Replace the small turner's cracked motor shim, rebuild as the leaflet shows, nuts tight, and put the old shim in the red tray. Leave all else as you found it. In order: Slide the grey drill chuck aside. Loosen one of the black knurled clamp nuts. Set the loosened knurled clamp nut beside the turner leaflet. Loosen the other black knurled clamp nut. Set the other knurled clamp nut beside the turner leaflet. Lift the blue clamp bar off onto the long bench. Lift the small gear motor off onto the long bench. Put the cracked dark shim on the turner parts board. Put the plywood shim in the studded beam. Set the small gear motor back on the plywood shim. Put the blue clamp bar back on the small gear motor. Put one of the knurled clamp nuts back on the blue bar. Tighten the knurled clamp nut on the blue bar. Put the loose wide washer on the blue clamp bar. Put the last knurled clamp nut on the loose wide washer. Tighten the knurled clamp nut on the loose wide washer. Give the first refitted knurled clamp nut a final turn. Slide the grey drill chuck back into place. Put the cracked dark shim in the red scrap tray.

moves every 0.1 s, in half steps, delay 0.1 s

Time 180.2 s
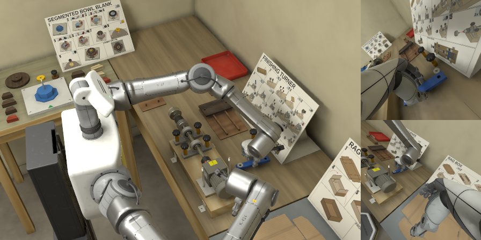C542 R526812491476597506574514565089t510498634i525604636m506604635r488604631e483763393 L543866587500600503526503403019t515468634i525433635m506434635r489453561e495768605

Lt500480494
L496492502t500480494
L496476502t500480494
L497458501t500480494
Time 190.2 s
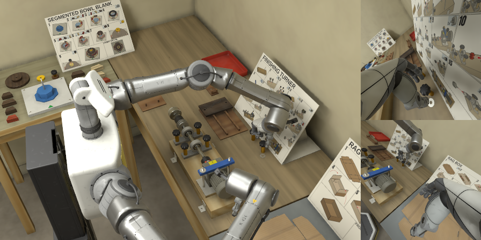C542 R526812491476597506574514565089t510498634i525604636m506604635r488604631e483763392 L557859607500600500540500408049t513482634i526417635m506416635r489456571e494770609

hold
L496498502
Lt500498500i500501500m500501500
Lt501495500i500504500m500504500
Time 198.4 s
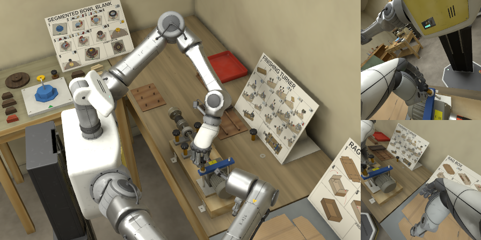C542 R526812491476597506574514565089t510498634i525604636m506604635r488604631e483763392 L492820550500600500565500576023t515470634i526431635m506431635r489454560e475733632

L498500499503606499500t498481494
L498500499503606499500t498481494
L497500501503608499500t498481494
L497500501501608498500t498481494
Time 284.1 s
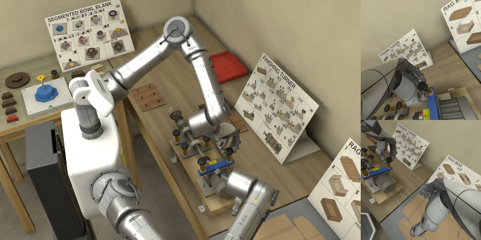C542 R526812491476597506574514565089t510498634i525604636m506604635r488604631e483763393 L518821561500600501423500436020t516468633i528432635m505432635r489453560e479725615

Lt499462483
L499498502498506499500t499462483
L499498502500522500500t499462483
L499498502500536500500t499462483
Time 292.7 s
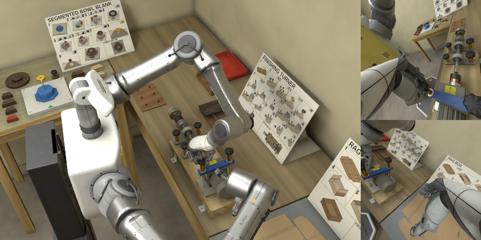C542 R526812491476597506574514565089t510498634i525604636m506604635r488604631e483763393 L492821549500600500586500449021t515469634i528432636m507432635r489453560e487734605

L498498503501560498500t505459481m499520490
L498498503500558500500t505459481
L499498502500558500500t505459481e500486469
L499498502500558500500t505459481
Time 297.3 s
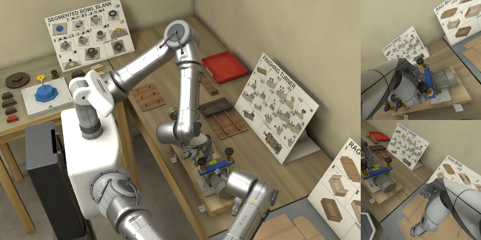C542 R526812491476597506574514565089t510498634i525604636m506604635r488604631e483763393 L492821550500600501421500439038t514477634i526422636m505422635r489455564e481721602

L496472502i499493500m502494500r500501506
L496464500i500498500r500501505e483474513
L497464501r500502504e481476512
L497474501m500501500e488484512
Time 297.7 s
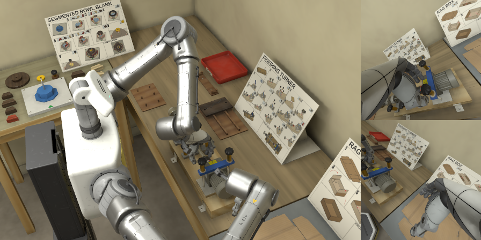C542 R526812491476597506574514565089t510498634i525604636m506604635r488604631e483763393 L492815550500600501421500439046t514480634i526418635m507418635r489456570e477717604

Le497494505
Lr500500501
hold
hold
L493498515498488499500
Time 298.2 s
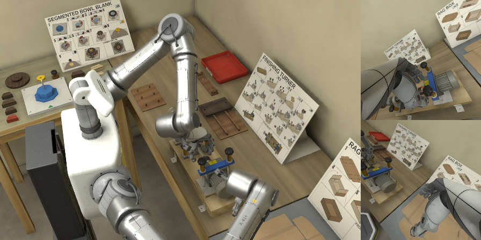C542 R526812491476597506574514565089t510498634i525604636m506604635r488604631e483763393 L492813550500600501421500439046t513480634i526418635m507418635r489457571e477716605

L488498535498472499500t500501500i500499500m500499500
L481498561500452500500
L475500583500434500500
L473500598500422500500t500501500i500499500m500499500
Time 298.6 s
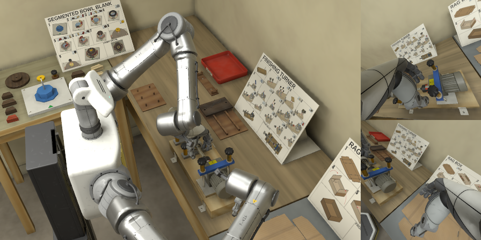C542 R526812491476597506574514565089t510498634i525604636m506604635r488604631e483763393 L489813561500600500444500417048t513481634i526418635m507417635r489457571e475717611

L470500603502416501500e481510561
L470498603502414501500t500502500i500498500m500498500e474510569
L470498603502412501500t500501500i500499500m500499500e468514579
L469500605502412501500t500502500i500498500m500498500e459518585
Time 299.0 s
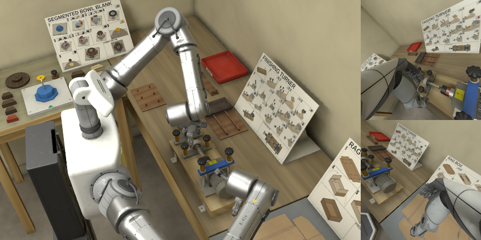C542 R526812491476597506574514565089t510498634i525604636m506604635r488604631e483763393 L484813579501600499494500400050t513482634i526416635m507416635r489457571e470719626

L470500606502414501500t500501500i500499500m500499500e450518589
L470500606501414503500t500502500i500498500m500498500e439520592
L470500606501412503500t500501500i500499500m500499500e432524592
L469500605502414501500t500502500i500498500m500498500e422526588
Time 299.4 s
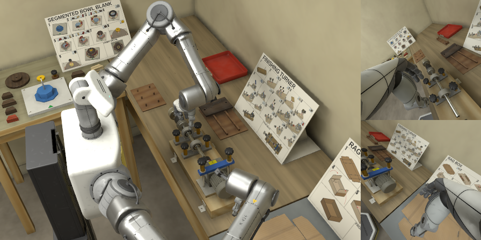C542 R526812491476597506574514565089t510498634i525604636m506604635r488604631e483763392 L479813601500600500554500416053t513484634i526414635m507414635r489457571e457723646

L469500605500414500500t500501500i500499500m501500500e415526582
L470510599500414500500t500502500i500498500m500499500
L472522595502414501500
L474542585502414501500
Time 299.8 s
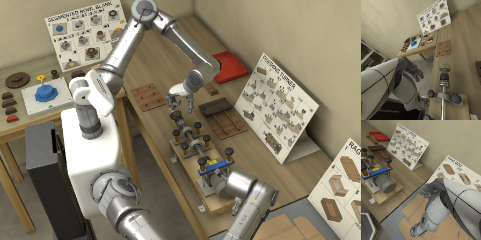C542 R526811491476597506574514565089t510498634i525604636m506604635r488604631e483763392 L473815622500600499593500464056t513485634i526413635m507413635r489457571e438729662

L477560575502414501500
L482572564501418498500
L484576553501426498500e454556537
L487564537501450498500
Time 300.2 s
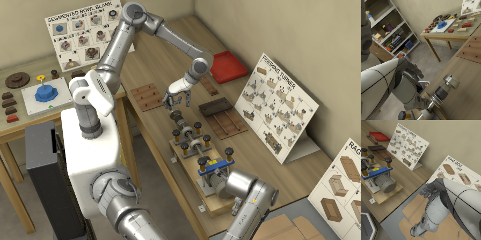C542 R526812491476597506574514565089t510498634i525604636m506604635r488604631e483763392 L469828638500600500597500525058t513486634i526412635m507413635r489457571e427740672

L492548516500478500500
L499528502
L499510497
hold
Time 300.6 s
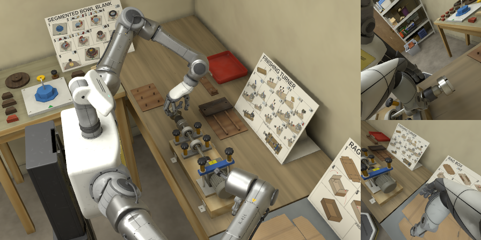C542 R526811491476597506574514565089t510498634i525604636m506604635r488604631e483763393 L468837641499600500592501540058t513486634i526412635m507413635r489457571e426744673

L497498498
hold
hold
hold
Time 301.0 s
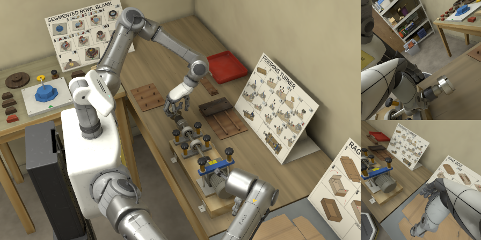C542 R526811491476597506574514565089t510498634i525604636m506604635r488604631e483763392 L468837641499600500592500540058t513486634i526412635m507413635r489457571e426744673

L499498497
L499498497
hold
hold
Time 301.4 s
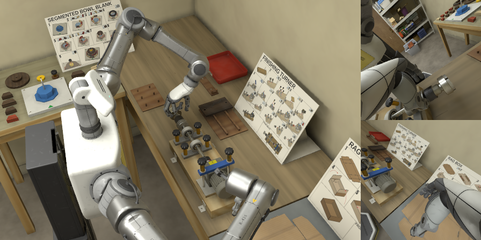C542 R526811491476597506574514565089t510498634i525604636m506604635r488604631e483763393 L468837641499600500592500540058t513486634i526412635m507413635r489457571e426744673

L498516499
L498534499
L497546501
L497550501
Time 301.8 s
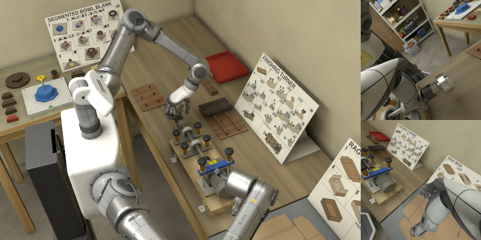C542 R526812491476597506574514565089t510498634i525604636m506604635r488604631e483763392 L468843641499600500592501540058t513486634i526412635m507413635r489457571e429747673

L498544499e513534506
L498534499
L497518501
hold
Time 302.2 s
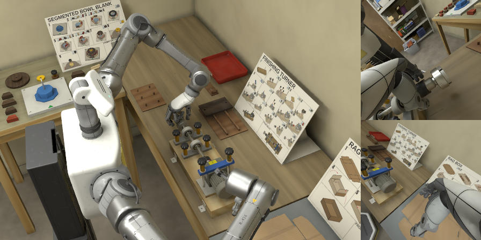C542 R526811491476597506574514565089t510498634i525604636m506604635r488604631e483763392 L468851641499600500592501540058t513486634i526412635m507413635r489457571e431752674

hold
L498498499t500498500i500502500m500502500
Lt501495500i500505500m500505500
Lt501495500i500505500m500505500
Lt501496500i500505500m500505500
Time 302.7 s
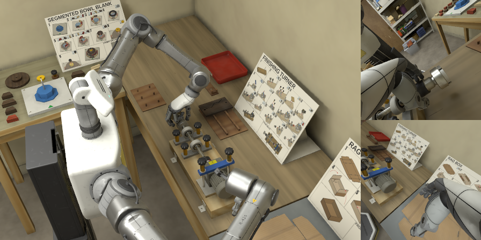C542 R526812491476597506574514565089t510498634i525604636m506604635r488604631e483763392 L468851641499600500592500540049t513482634i526416635m507417635r489457571e431752674

Lt501496500i500505500m500505500
Li500505500m500505500
Lt501496500i500505500m500505500
Lt501496500i500505500m500505500
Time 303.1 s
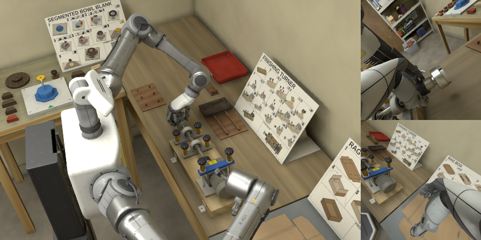C542 R526811491476597506574514565089t510498634i525604636m506604635r488604631e483763392 L468851641499600500592501540038t514478634i526423635m507423636r489457571e431752674

Li500505500m500501500
Lt500495500i499502500m500503499
Lt501484497i499507498m500508497r500500497
Lt502474493i498512497m500513495
Lt502472492i498513496m500514495r500500497
Lt502472492i498515496m499516495r500500497
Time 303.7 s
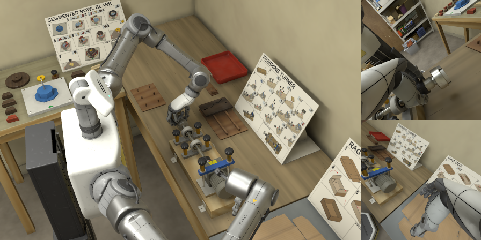C542 R526812491476597506574514565089t510498634i525604636m506604635r488604631e483763392 L468851641499600500592500540035t514475634i525424635m507424635r489457569e431752674

Lt502472492r500500497
Lt502472492r500500497
Lt502472491r500499497
Lt502471491r500499497
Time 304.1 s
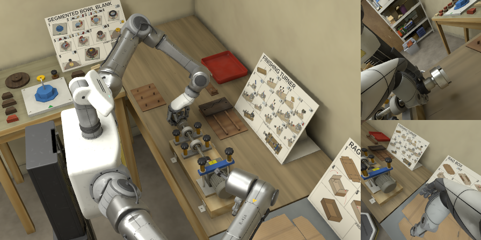C542 R526811491476597506574514565089t510498634i525604636m506604635r488604631e483763392 L468851641499600500592501540034t514476634i525425635m506425635r489456564e431752674

L499494497t502472491r500499497
L500490496t502472491
L500490493t502472491r500499498
L502490489t502472491
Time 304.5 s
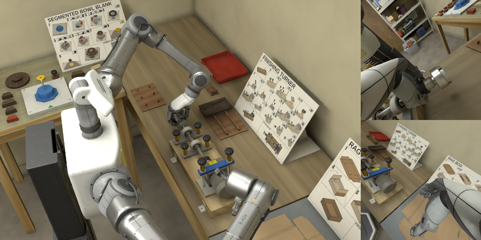C542 R526811491476597506574515565089t510498634i525604636m506604635r488604631e483763393 L468851641499600500592501539035t514475634i525425635m506425636r489455562e431752674

L503492488t502472491i499515496r500498499
L504492486t502472491
L504492486t502472491
L503492488t502472491
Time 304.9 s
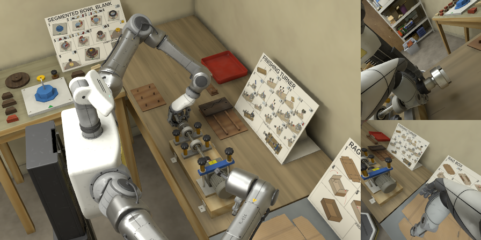C542 R526811491476597506574515565089t510498634i525604636m506604635r488604631e483763392 L469851638499600500592501540035t514476634i526425635m507425636r489453560e433752673

L502492489t502472491
L502492489t502472491
L503492488t501472492
L503492488t501472492
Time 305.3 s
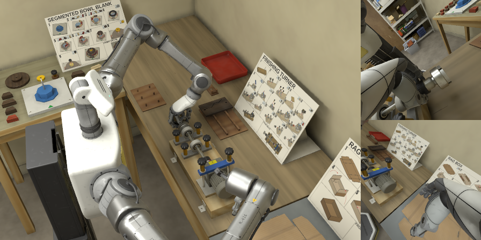C542 R526811491476597506574515565089t510498634i525604636m506604635r488604631e483763392 L470850636499600500592501540035t514476634i526425635m507425636r489453560e434752673

L503492488t501472491
L503494488t501471491
L503494488t501471491
L502492489t501472491
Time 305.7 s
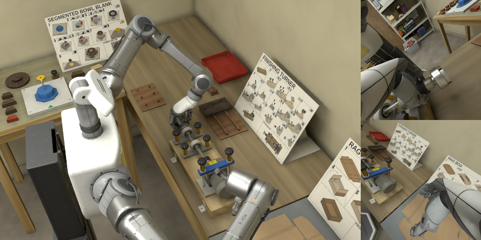C542 R526811491476597506574515565089t510498634i525604636m506604635r488604631e483763392 L471850634499600500592501540035t514476634i526425635m507425636r489453560e436752672

L502492489t501472491
L504492486t501472491
Lt501472492
L503492488t501472492
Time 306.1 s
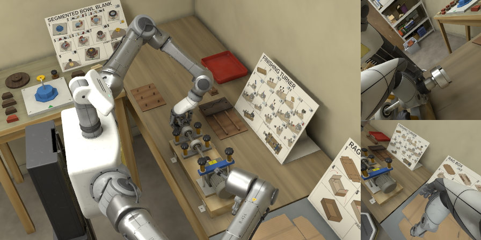C542 R526811492476597506574515565089t510498634i525604636m506604635r488604631e483763393 L471851633499600500592501540034t514476634i527425635m507425636r489453560e436752672

L499494494t501472492
Lt501472492
L500494496t501472491
Lt501472491
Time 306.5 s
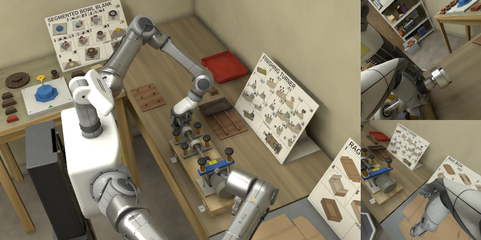C542 R526811491476597506574515565089t510498634i525604636m506604635r488604631e483763392 L471851633499600500592501540034t514476634i526425635m507425636r489453560e436753672

Lt501472492
Lt501472492
L500494496t501472492
L499496497t501472492
L498498499t500485497i499507498m500508497
L498498499501502498500t500499500i501500500m500501500
Lt500501500i500499500m500499500
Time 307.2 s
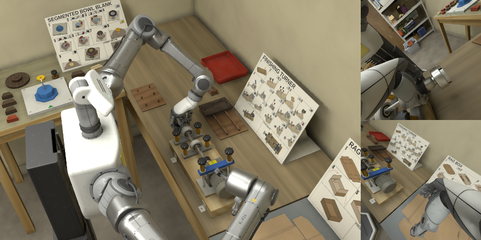C542 R526811491476597506574514565089t510498634i525604636m506604635r488604631e483763392 L471851634499600500592501540035t514476634i526425635m507425636r489453560e436753672

hold
L500498500i500499500m500499500
Lt500501500i500499500
L498490499t499504500i500496500m500495500
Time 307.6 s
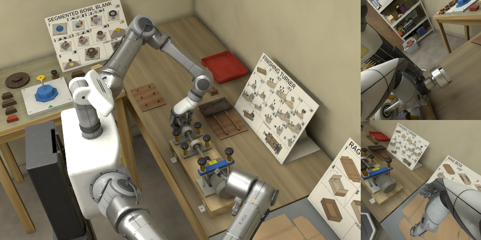C542 R526812491476597506574514565089t510498634i525604636m506604635r488604631e483763392 L472850634500600500592500539040t514478634i527422636m507422636r489453560e436753672

L498474499t499507500i499492500m500491499r500502505
L497456501t499509500i499490500m500489499
L497440501t499506500r500501506
L498440499m500497500r500501506
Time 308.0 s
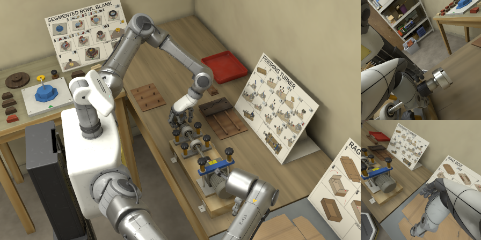C542 R526812491476597506574514565089t510498634i525604636m506604635r488604631e483763392 L472844634500600500592500539057t513486634i526413636m507412635r489455565e433749673

L498452499r500501505
L498470499m500501500
Lr500501502
hold
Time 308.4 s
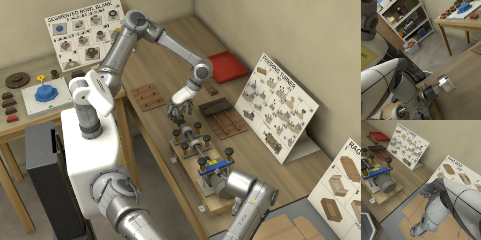C542 R526812491476597506574514565089t510498634i525604636m506604635r488604631e483763393 L472835633500600500592500539060t512487634i526411636m507411635r489456571e430746673

hold
hold
L496498500
hold
hold
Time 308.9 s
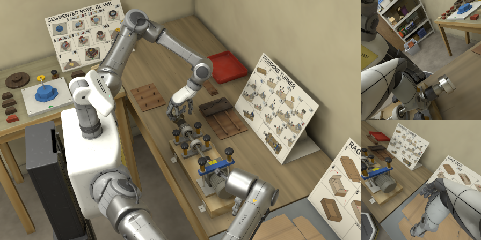C542 R526812491476597506574514565089t510498634i525604636m506604635r488604631e483763392 L471836634500600500592500539060t512487634i526411636m507411635r489457572e430746673

L497498501
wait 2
L509498512500512500500t500501500i500498500m500498500
L520498529498524499500
L536498545498540499500t499505500i500495500m500495500e537496485
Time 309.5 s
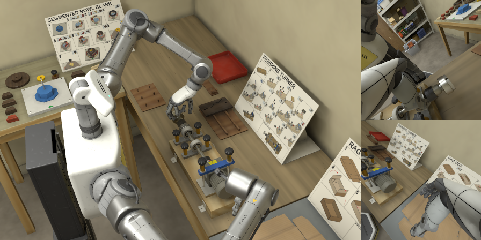C542 R526811491476597506574514565089t510498634i525604636m506604635r488604631e483763392 L473835636500600500595500531062t512488634i526410636m507410635r489457572e432746672

L546500559501552498500t500502500i500499500m500499500
L554498566501558498500t499504500i500497500m500496500
L554498568501560498500t500502500m500498500
L553498570501562498500t499505500i500495500m500495500
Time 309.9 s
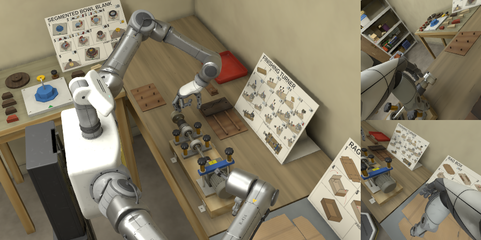C542 R526812491476597506574514565089t510498634i525604636m506604635r488604631e483763393 L483835648501600498600499498069t512492634i526407636m507406635r489457572e440746669

L552498572502562497500t500502500i500498500m500499500
L555498571502562497500t499504500i500496500m500496500e528494484
L555500571502562497500t500502500i500498500m500498500e526494485
L554504568502562497500t499505500i500495500m500495500e519496488
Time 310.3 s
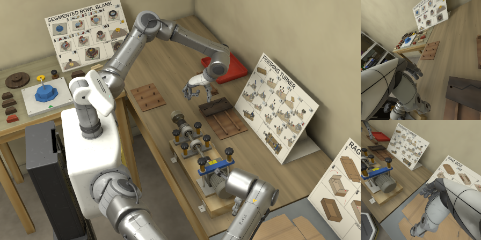C542 R526811491476597506574514565089t510498634i525604636m506604635r488604631e483763392 L495835662501600497589498455077t511496634i526402636m507403635r489457572e444745666

L551510566502562497500t499507500i500493500m500493500
L545526560502564497500t498510500i500491500m500490500
L539546552500562496500t498510499i499493500m500489500
L530560539501552494500i500495500
